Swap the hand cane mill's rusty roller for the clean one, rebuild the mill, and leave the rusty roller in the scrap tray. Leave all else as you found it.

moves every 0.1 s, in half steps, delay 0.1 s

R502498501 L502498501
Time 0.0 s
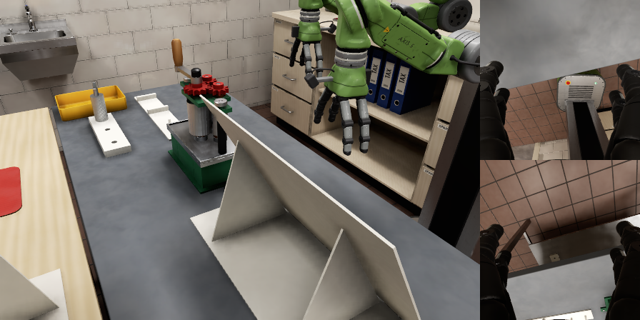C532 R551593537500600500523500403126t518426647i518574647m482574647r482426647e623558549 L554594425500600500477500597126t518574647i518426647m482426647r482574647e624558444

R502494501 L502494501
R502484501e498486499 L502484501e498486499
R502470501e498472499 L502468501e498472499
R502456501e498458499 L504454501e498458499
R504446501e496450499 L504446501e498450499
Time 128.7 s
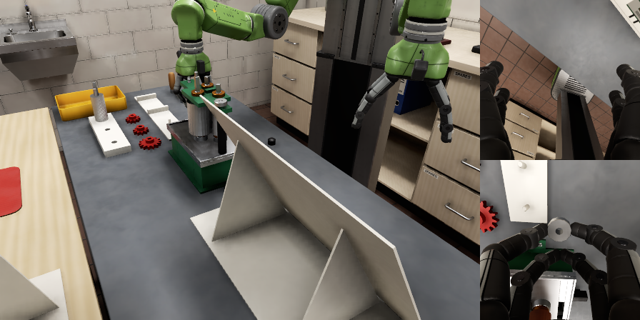C532 R468607491500600500589500546022t518481646i518518646m482505646r482495646e522560545 L572575396500600500407500537126t518574647i518426647m482426647r482574647e597540464

R518552513500574500500
R518552513500572500500
R513546510500564500500
R508538507499552502500
R504532505499532502500
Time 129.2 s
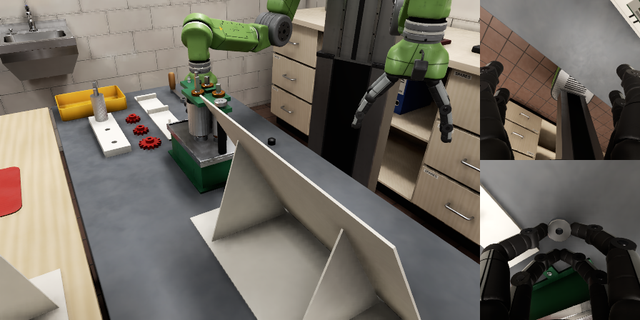C532 R472619493500600500600500491022t518481646i518518646m482505646r482495646e525565548 L572575396500600500407500537126t518574647i518426647m482426647r482574647e597540464

R503528502
R502516501
hold
hold
hold
R501500503t500506499i500492498m500490496r500510496
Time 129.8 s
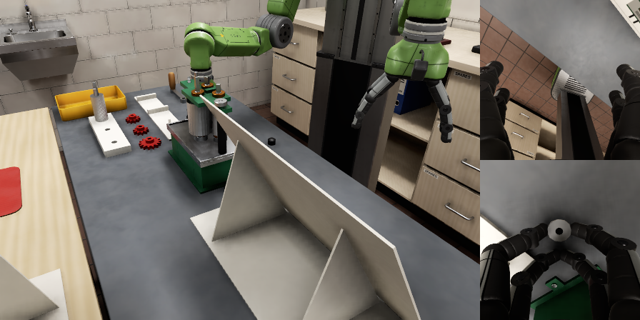C532 R472624493500600500598500482022t518481646i518518646m482505646r482495646e526566549 L572575396500600500407500537126t518574647i518426647m482426647r482574647e597540464

Rt500499500i500499500m500499500r500501500
Ri500501500m500501500r500499500
Rt500499500i500501500m500502500r500499500
Rt500499499i500502499m500502499r500498499
Rt500498500i500502500m500503500r500497500
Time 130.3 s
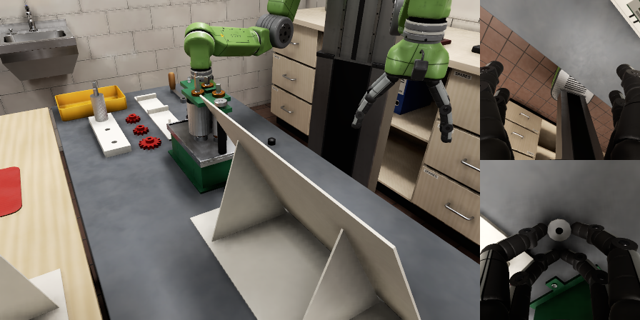C532 R472624494499600500598500482026t518479646i518521646m482507647r482493647e526566549 L572575396500600500407500537126t518574647i518426647m482426647r482574647e597540464

Rt500493500i500507500m500511500r500489500
Ri500506500m500517500r500484500
Rt500497501i500503501m500519500r500483500
Rt500501500i500499500m500516499r500489500
Rt500503500m500511499r500496500
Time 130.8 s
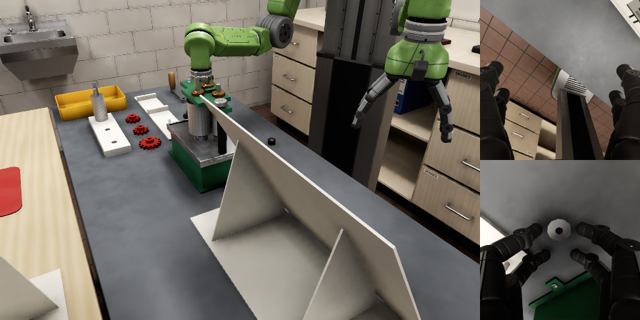C532 R472624494500600500598500482037t518473647i518526646m482523646r482477646e526566549 L572575396500600500407500537126t518574647i518426647m482426647r482574647e597540464

Rt500503500i500497500m500502500
Rm500496501r500501500
Rm500494501
Rr500501500
Rm500497500
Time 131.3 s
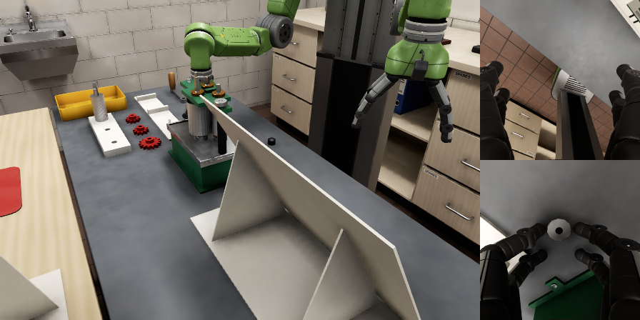C532 R472624494500600500598500482031t518476647i518523646m482526647r482475646e526566549 L572575396500600500407500537126t518574647i518426647m482426647r482574647e597540464

Rm500498500
R501492503t500499500i500502500m500499500r500499500
R501478503
R500466500m500501500
R500460500
R500448500501506498500
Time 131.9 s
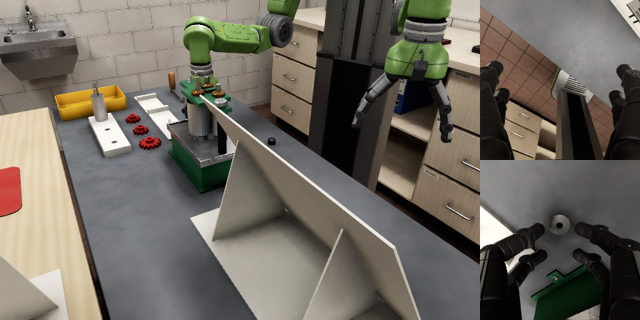C532 R472619494499600500598501482034t518475647i518525647m482524647r482475647e526566549 L572575396500600500407500537126t518574647i518426647m482426647r482574647e597540464

R498430499501514498500
R490412494500526500500
R479402488500540500500
R472400484500552500500
R467400481501556498500
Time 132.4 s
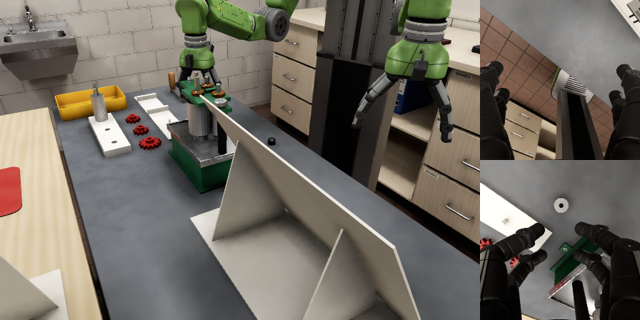C532 R469598492499600500592500460034t518475647i518525647m482525647r482475647e522560545 L572575396500600500407500537126t518574647i518426647m482426647r482574647e597540464

R467398481501556498500
R467398481500554500500
R469398482500554500500
R467398481500556500500
R461410476500556500500
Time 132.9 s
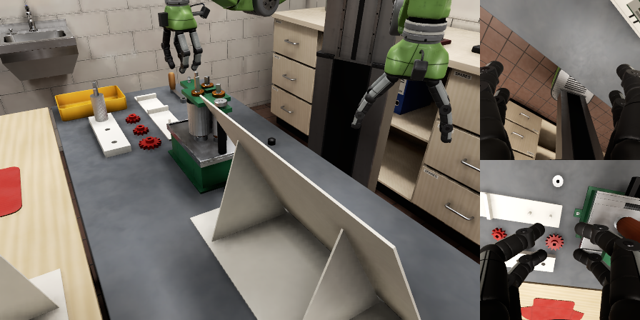C532 R460572486500600500560500420034t518475647i518525647m482525647r482475647e513540537 L572575396500600500407500537126t518574647i518426647m482426647r482574647e597540464

R452434471500552500500
R459462463500548500500
R480484450499548502500
R511496435499550502500
R542500425499552502500
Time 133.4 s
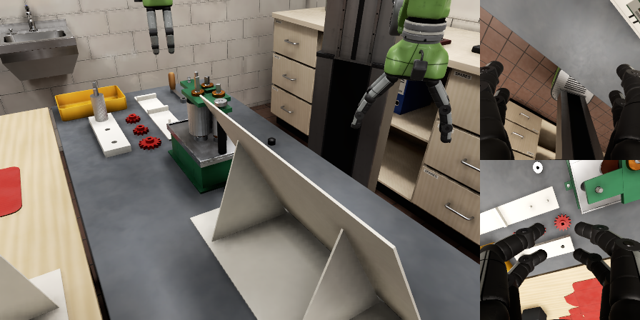C532 R451560476500600501517501401034t518475647i518525647m482525647r482475647e503524527 L572576396500600500407500537126t518574647i518426647m482426647r482574647e597540464

R564500419499554502500
R571498418497556501500
R571498418497556501500
R570500420497554501500
R568502419498554499500
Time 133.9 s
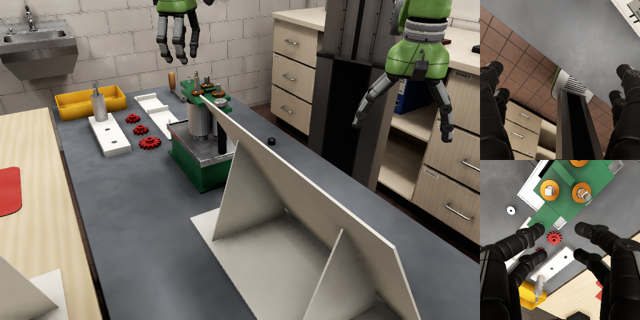C532 R468559454500600501467501406034t518475647i518525647m482525647r482475647e506525515 L573575396500600500407500537126t518574647i518426647m482426647r482574647e597540464

R568506419498556499500e520496449
R568516421498556499500
R565530426497556501500e522512453
R555538439497550501500
R542536455497540501500
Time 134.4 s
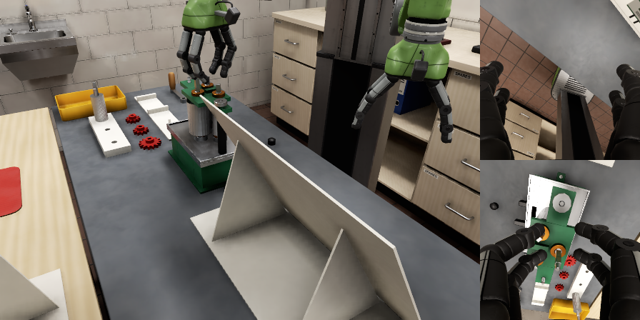C532 R485564432500600501425501433034t518475647i518525647m482525647r482475647e511525502 L572576396500600500407500537126t518574647i518426647m482426647r482574647e597540464

R526526474497524501500
R510512490497510501500
hold
R499500506498500499500
hold
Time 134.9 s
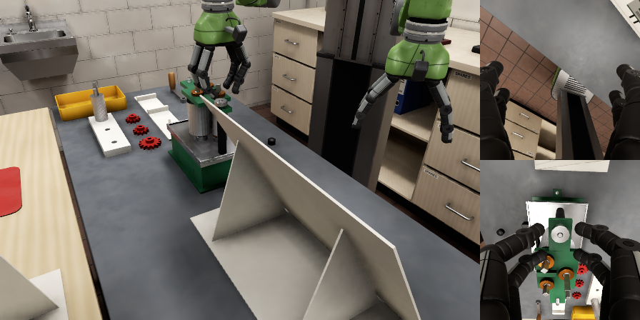C532 R489569427500600501416500446034t518475647i518525647m482525647r482475647e513529497 L572576396500600500407500537126t518574647i518426647m482426647r482574647e597540464

R500506504t500505500i500495500m500495500r500505500
R498518503
R497528505498500499500t500505500i500495500m500495500r500505500
R498528503t500504500i500495500m500496500r500505500
R498520503t500504499i500495499m500495499r500505499
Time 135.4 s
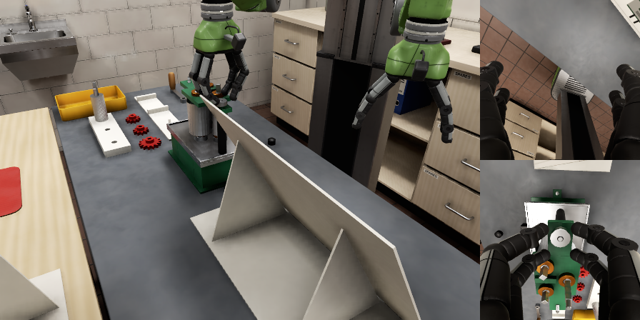C532 R489573427500600500416500446024t518480647i518520647m482520647r482480647e513531498 L572576396500600500407500537126t518574647i518426647m482426647r482574647e597540464

R500508504t500502500i500498500m500498500r500502500
Rt500504499i500495499m500495499r500505499
Rt500499500i500500501m500500501r500500501
hold
Rt500503501i500497501m500497501r500503501
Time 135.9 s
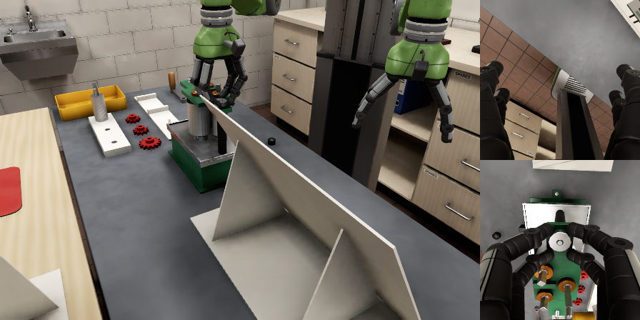C532 R489575427500600500416500446016t518484646i518516646m482516646r482484646e513533498 L572576396500600500407500537126t518574647i518426647m482426647r482574647e597540464

Rt500504501i500495500m500495500r500505500
Ri500494500m500494500r500506500
Rt500505500i500494500m500494500r500506500
Rt500506500i500494500m500494500r500506500
Rt500501500i500494500m500494500r500506500
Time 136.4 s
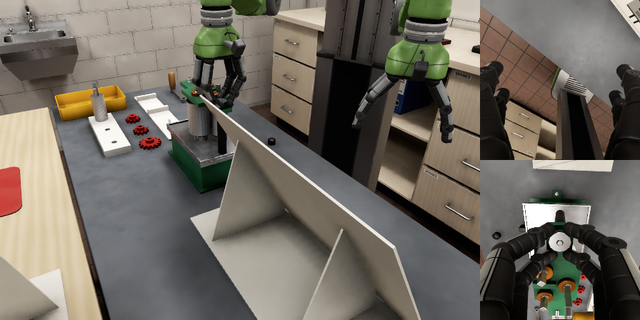C532 R489575427500600500416500446007t518488647i518511647m482510647r482490647e513533498 L572576396500600500407500537126t518574647i518426647m482426647r482574647e597540464

R500500504500476500500t500503499i500496499m500497499r500503499
R500500504500434500500t500507497i500490496m500492496r500508496
R500498504500404500500t500511496i500486493m500487494r500513494
R500498504498394499500t500510495i500484492m500486493r500514493
R500498504498392499500m500486493r500514493
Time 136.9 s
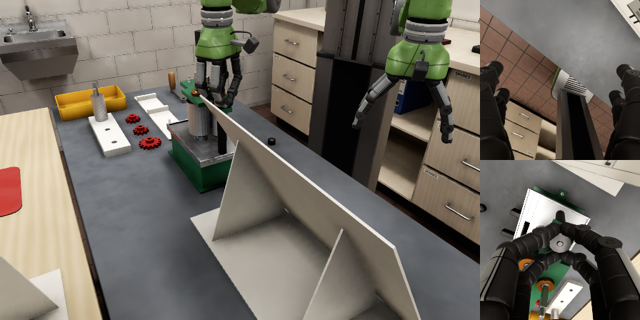C532 R489575427500600500453500412000t519494646i518507647m482506646r482494646e513532498 L572576396500600500407500537126t518574647i518426647m482426647r482574647e597540464

R500496504500392500500t500507496r500514493
R500496504499392502500
R500498504500392500500
R500498504500392500500
R500498504500392500500
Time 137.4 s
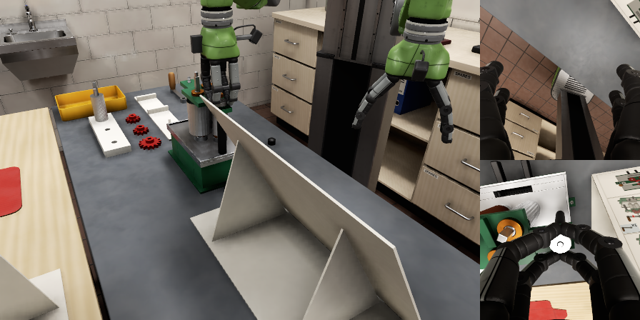C532 R489575427501600500548500412000t519495645i518507646m482505646r482494646e513528499 L572576396500600500407500537126t518574647i518426647m482426647r482574647e597540464

R499498506500392500500
R499498506500392500500
R500498504500392500500
R500498504500392500500
R499498506500392500500
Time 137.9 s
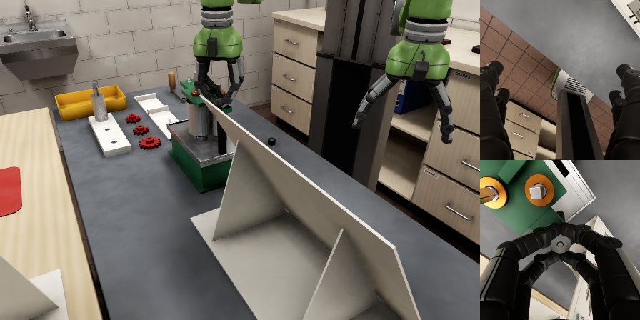C532 R489575427500600501600500491000t519495645i518507646m482505646r482494646e513524500 L572576396500600500407500537126t518574647i518426647m482426647r482574647e597540464

R499498506498392499500
R499498506500392500500e498492499
R499498506500392500500e499498497
R497498505500392500500
R497498505500392500500e498500499
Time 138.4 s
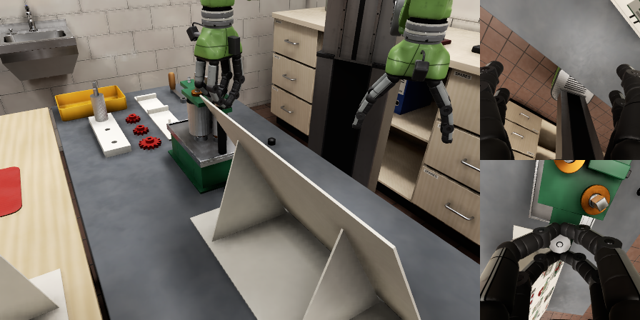C532 R489575427500600501562499579000t519495645i518506646m482505646r482494646e514521500 L573576396500600500407500537126t518574647i518426647m482426647r482574647e597540464

R497498505499392502500
R498498503498394499500
R498498503500394500500
R497498505500392500500
R498498503500392500500
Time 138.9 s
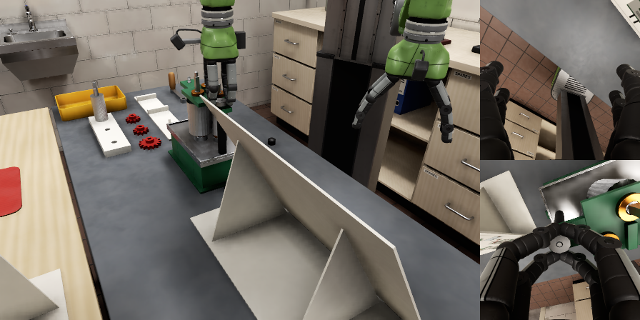C532 R489575427500600500469500595000t519495645i518506646m482505646r482494646e514518500 L572576396500600500407500537126t518574647i518426647m482426647r482574647e597540464

R498498503498392499500
R500498504497392501500
R500498504497392501500
R500498504500392500500
R500498504500392500500
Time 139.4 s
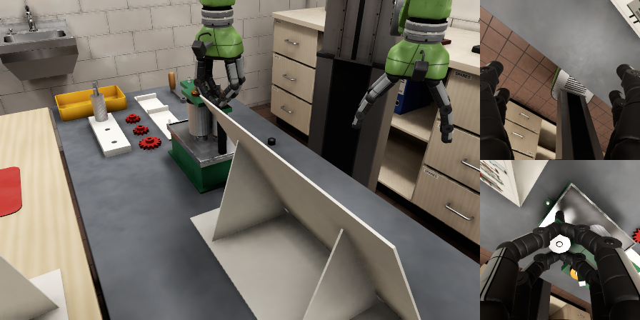C532 R489575427500600499403500526000t519495645i518506646m482505646r482494646e514514501 L572576396500600500407500537126t518574647i518426647m482426647r482574647e597540464

R500498504500416500500
R500498504500458500500
R500498504500488500500t499506498i500488495m500489495r500512495
Rt499507497i500487494m500488494r500514494
Ri500486493m500487494
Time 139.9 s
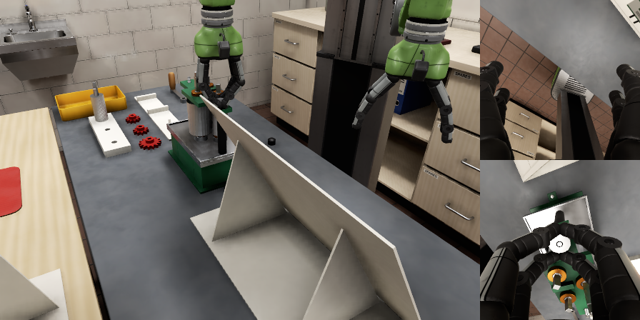C532 R489575427500600500402500478000t519495645i518506646m482505646r482494646e514514501 L572576396500600500407500537126t518574647i518426647m482426647r482574647e597540464

Rt500506497i500488494m500489495r500513494
Rt500500499i500496497m500497498r500504497e497508496
Rt500493501i500505500m500507500r500495500
Rt499491501i500509500m500510500r500492500
Rt499491502i500510501m500509501
Rt499494501r500494501
Rt500498500i500503500
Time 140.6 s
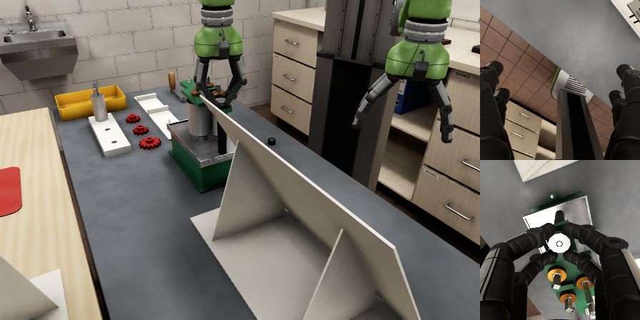C532 R489575427500600500402500478011t518486646i518513646m482513646r482488646e514515501 L572576396500600500407500537126t518574647i518426647m482426647r482574647e597540464

Ri500499500r500499500
R499498502500524500500t500501500i500499500
R500498504500568500500t500501500
R500500504500598500500
R500500504500608500500
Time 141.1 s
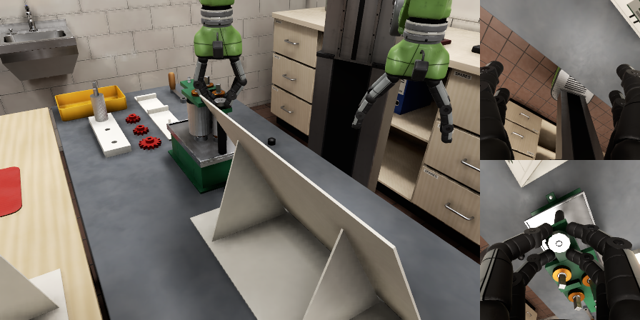C532 R489575427500600500400500500014t518485647i518515647m482515647r482485646e514516501 L572576396500600500407500537126t518574647i518426647m482426647r482574647e597540464

R501498503500610500500
R501498503500612500500
R501500503500610500500
R501500503500610500500
R500498504500610500500
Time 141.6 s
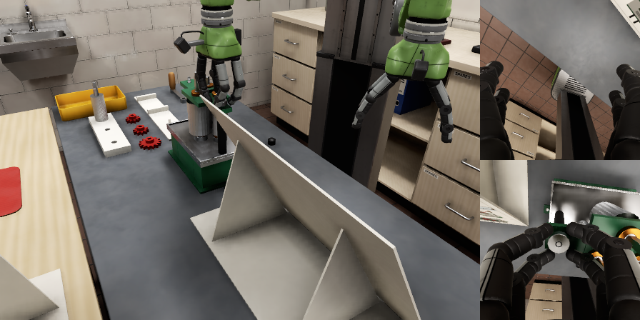C532 R489575427500600500447500585014t518485646i518515647m482515647r482485646e514522500 L572576396500600500407500537126t518574647i518426647m482426647r482574647e597540464

R500498504500610500500
R498498503500610500500
R501498503500610500500
R501498503500610500500
R501500503500610500500
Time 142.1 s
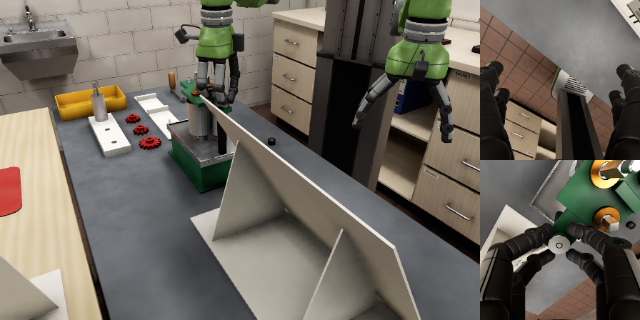C532 R489575427500600500552500585014t518485646i518515647m482515647r482485646e513528499 L572576396500600500407500537126t518574647i518426647m482426647r482574647e597540464

R499500502500610500500
R500500504500610500500
R500498504501610498500
R501498503501610498500
R499498502500612500500
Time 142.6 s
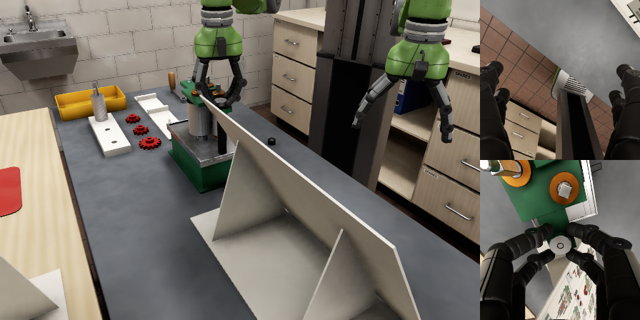C532 R489575427500600500599500511014t518485646i518515647m482515647r482485646e513532498 L572576396500600500407500537126t518574647i518426647m482426647r482574647e597540464

R501498503500612500500
R501498503500610500500
R500500504500610500500e497504496
R500498504500610500500
R500498504500610500500e497500498
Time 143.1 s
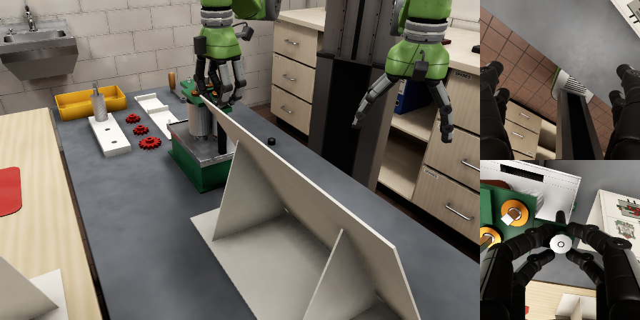C532 R489575427500600500562500421014t518485646i518515647m482515647r482485646e512536497 L572576396500600500407500537126t518574647i518426647m482426647r482574647e597540464

R501498503500610500500e497498498
R501498503500610500500
R500498504500610500500
R500498504498610499500
R501498503498610499500
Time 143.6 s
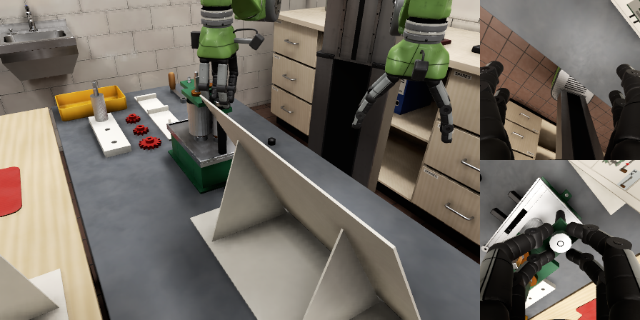C532 R489575427500600500466500406014t518485646i518515647m482515647r482485646e512537497 L572576396500600500407500537126t518574647i518426647m482426647r482574647e597540464

R501500503500610500500
R500498504500586500500
R500498504500544500500
hold
hold
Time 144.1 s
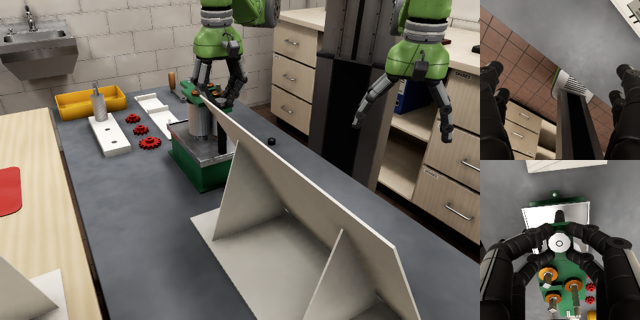C532 R489575427500600500409500459014t518485646i518515647m482515647r482485646e512540496 L572576396500600500407500537126t518574647i518426647m482426647r482574647e597540464

hold
Rt500505500i500495500m500495500r500505500
hold
Rt500505500i500495500m500495500
Rt500499500i500494500m500495500r500505500
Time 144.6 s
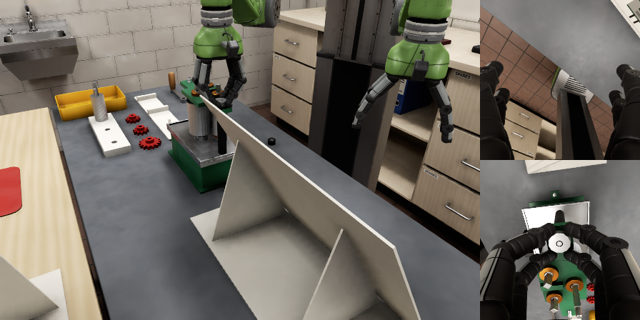C532 R489575427500600500409500459007t518488647i518512647m482511647r482489647e512540496 L572576396500600500407500537126t518574647i518426647m482426647r482574647e597540464

Ri500495500m500495500r500505500
Ri500499500m500495500r500505500
R500498504500476500500t500503499i500496498m500498499r500502499
R500498504500436500500t500507498i500492496m500494497r500507497
R503498504500406500500t500509497i500488495m500491495r500509495
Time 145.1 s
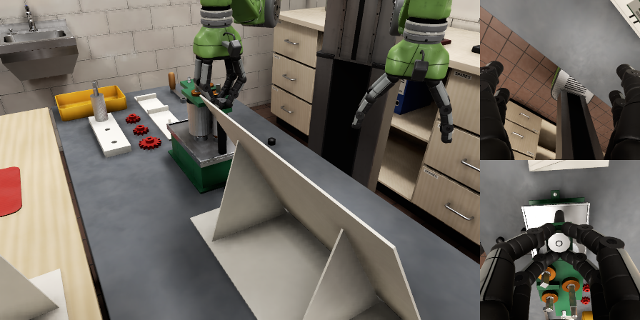C532 R489575427500600500415500448006t518488647i518510647m482507647r482492647e512540496 L572576396500600500407500537126t518574647i518426647m482426647r482574647e597540464

R502498505500394500500t500506498i500489495m500493496r500507496
R500498504500392500500i500489495m500492496r500508496
R500496504498394499500t500505498i500489496m500490496r500510496
R499496506498394499500t500506497i500488495m500489495r500512495
R499496506500394500500t500507497i500487494m500488494r500513494
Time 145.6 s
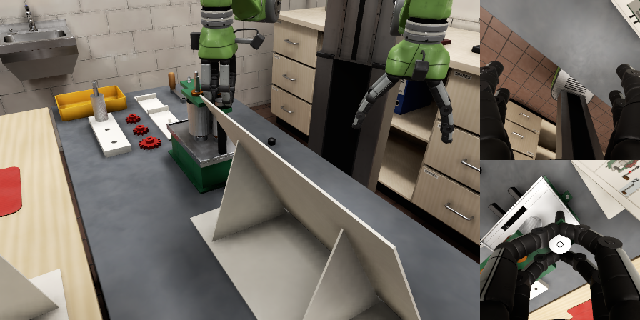C532 R489575427501600500494500400000t519494645i518505645m482506646r482494646e512537497 L572576396500600500407500537126t518574647i518426647m482426647r482574647e597540464

R500498504500394500500m500487494r500513494
R498498503500394500500
R498498503500394500500
R499498506499394502500
R499498506500394500500
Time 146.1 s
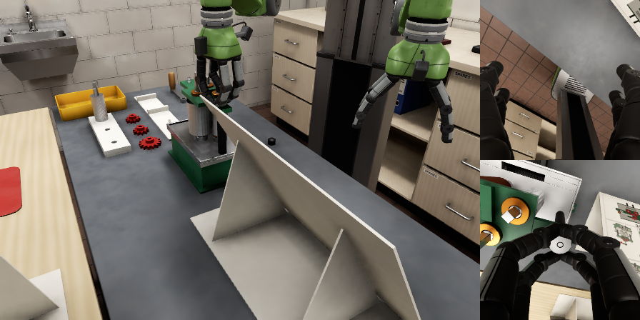C532 R489575427501600500579500439000t519496644i518503645m482506646r482494646e513534498 L573576396500600500407500537126t518574647i518426647m482426647r482574647e597540464

R500498504500396500500t500504498i500489495r500513494
R498498503500394500500
R500498504500394500500
R499498506500394500500
R497498505500394500500
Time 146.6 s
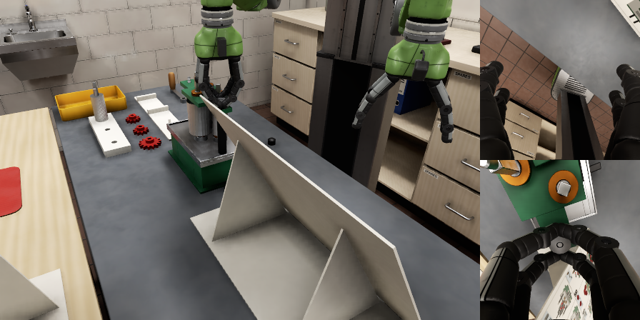C532 R489575427500600501595500530000t519496644i518502645m482505646r482494646e513529499 L573576396500600500407500537126t518574647i518426647m482426647r482574647e597540464

R497498505500394500500t499505498m500487494
R497498505498394499500
R498498503498394499500
R498498503499394502500r500514494
R500498504499394502500
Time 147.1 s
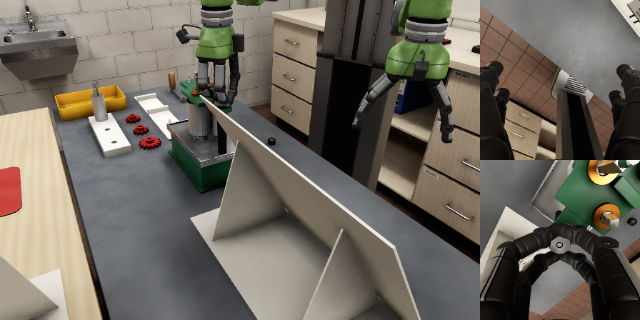C532 R489575427500600500519500598000t519496645i518502645m482505646r482494646e513524500 L572576396500600500407500537126t518574647i518426647m482426647r482574647e597540464

R500498504500394500500
R498498503500394500500m500487494
R498498503498394499500i500490495
R498498503498394499500e498494499
R500498504500394500500e498500499
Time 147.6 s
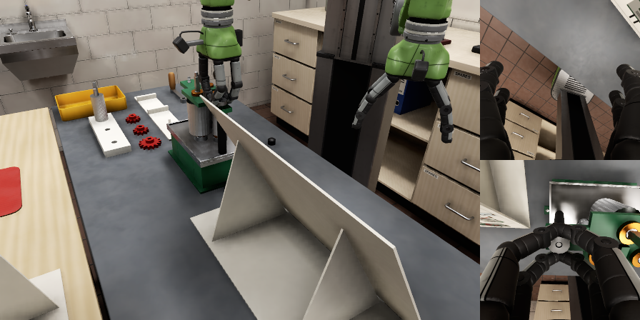C532 R489575427500600500437500578000t519496645i518502645m482503645r482496646e514521500 L572576396500600500407500537126t518574647i518426647m482426647r482574647e597540464

R500498504500394500500t499506498e499500497
R501498503500394500500e498498499
R500498504500418500500
R502498505500458500500i500489495m500489495r500513494
hold
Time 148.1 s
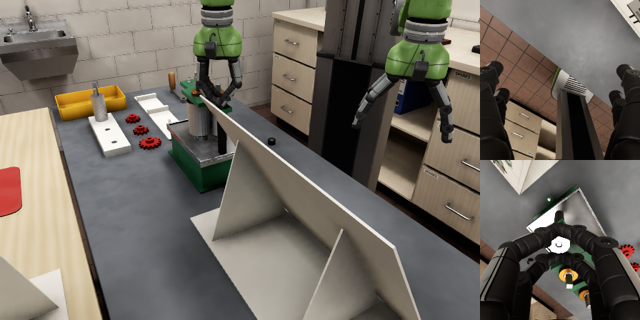C532 R489575427500600500400500504000t519496645i518502645m482502645r482496646e514520500 L572576396500600500407500537126t518574647i518426647m482426647r482574647e597540464

Rm500488494
Rt499506497i500488494r500513494
Rt499504498i500490495m500490495r500511495
Rt499498500i500499498m500499498r500502498
Rt499491501i500509500m500509500r500492500
R500500504t499489502i500513501m500512501r500489501
Rt499489502i500514502m500512502r500488501
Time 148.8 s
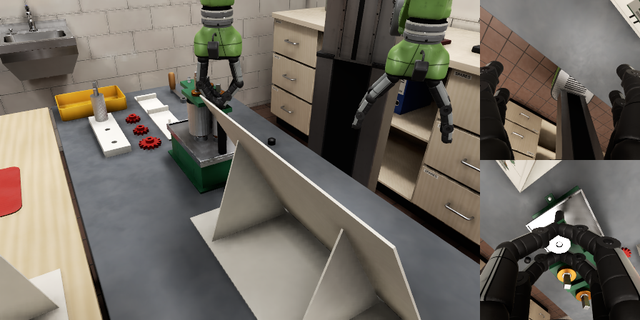C532 R489575427500600500400500502000t519491645i518505645m482506645r482493645e514520501 L572576396500600500407500537126t518574647i518426647m482426647r482574647e597540464

Rt500495501i500512502m500509502r500490501
Rt500499500i500505501m500503501r500497500
Ri500500501
R501498503498524499500i500498500m500499500r500502500
R501498503498564499500
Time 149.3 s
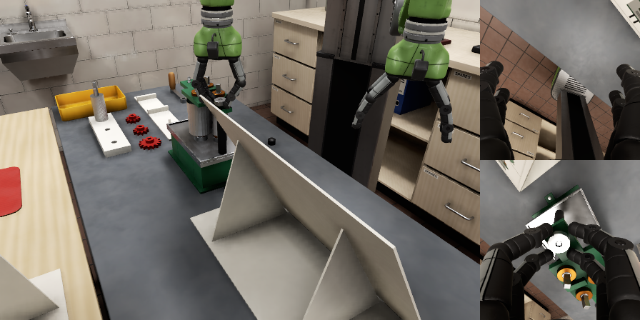C532 R489575427500600500400500504016t518485647i518517647m482516647r482484646e514520500 L572576396500600500407500537126t518574647i518426647m482426647r482574647e597540464

R500498504500596500500
R500498504500606500500
R501498503500608500500
R501500503500606500500
R501500503500606500500
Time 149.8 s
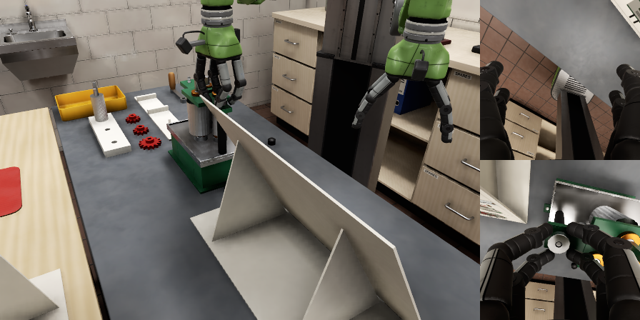C532 R489575427500600500440500580015t518485647i518516647m482515647r482485647e513524500 L572575396500600500407500537126t518574647i518426647m482426647r482574647e597540464

R501498503500608500500
R500498504500608500500
R500498504500606500500
R500500504500606500500
R499498502500608500500
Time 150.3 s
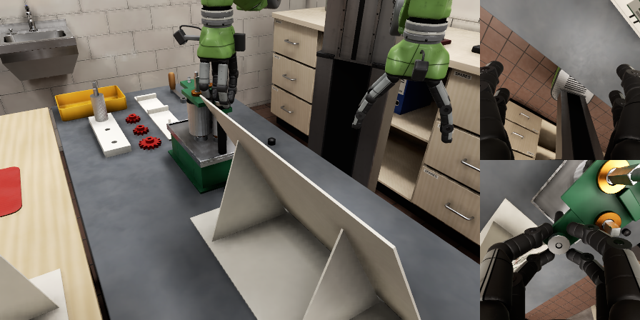C532 R489575427500600500533500595015t518485647i518516647m482515647r482485647e513529499 L572576396500600500407500537126t518574647i518426647m482426647r482574647e597540464

R501498503501608498500
R501498503501608498500
R501500503500608500500
R501498503500606500500
R500498504500606500500
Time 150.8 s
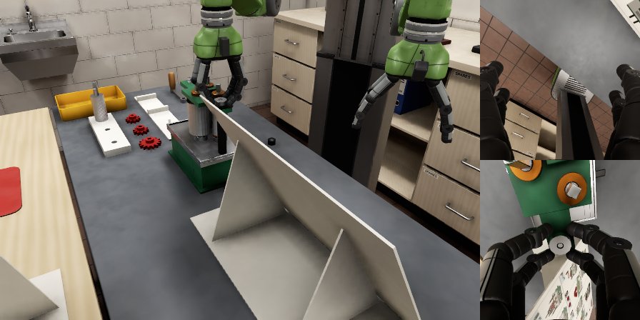C532 R489575427500600500597500524015t518485647i518516647m482515647r482485647e513534498 L572576396500600500407500537126t518574647i518426647m482426647r482574647e597540464

R498498503500606500500
R498498503500606500500e496504495
R501498503500608500500e497498498
R502500505500608500500
R500500504500606500500
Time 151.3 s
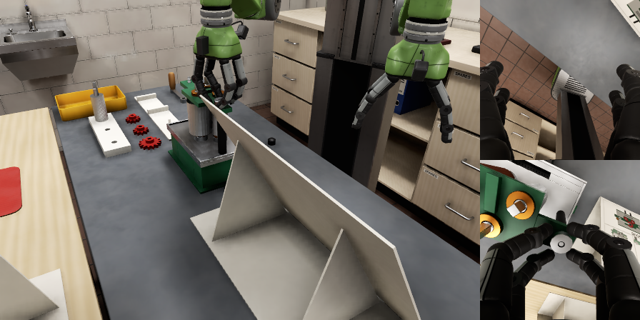C532 R489575427500600500567500426015t518485647i518516647m482515647r482485647e512537497 L572576396500600500407500537126t518574647i518426647m482426647r482574647e597540464

R501498503500608500500
R501498503500608500500
R501498503500606500500
R498498503498606499500
R500498504498608499500
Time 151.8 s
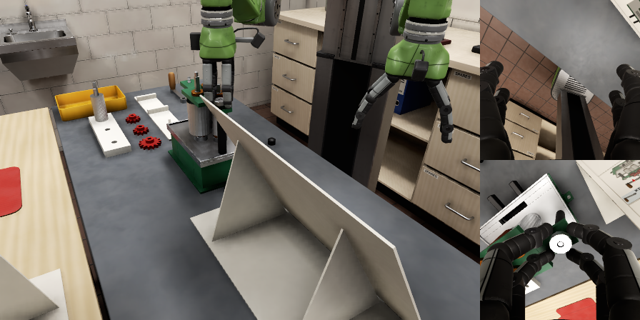C532 R489575427500600500486500401015t518485647i518516647m482515647r482485647e512539496 L572576396500600500407500537126t518574647i518426647m482426647r482574647e597540464

R500498504500608500500
R500498504500606500500
R501496503500606500500
R501496503500584500500
R501498503500542500500
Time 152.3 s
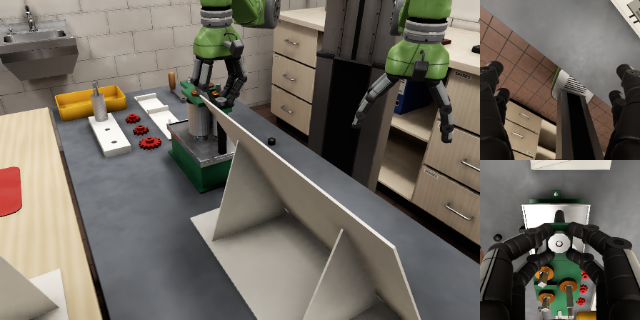C532 R489575427500600500410500456015t518485647i518516647m482515647r482485647e512541496 L572576396500600500407500537126t518574647i518426647m482426647r482574647e597540464

R500498504
hold
hold
Rt500505500i500494500m500494500r500505500
hold
Rt500505500i500494500m500494500r500505500
